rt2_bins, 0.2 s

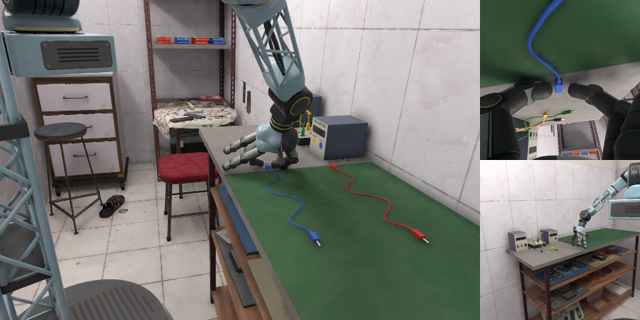R 546 -255 858, 21 46 -86, -81 58 11, 21, tips 0 -23 157, 30 125 157, 0 22 160, -30 125 157. Camera -100 -922 1242, 58 72 -37, 78 -62 2

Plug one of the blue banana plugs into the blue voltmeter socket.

0 129 128 125 128 128 128 218 128 128 128 128 128 128 128 128 128 128 128 128
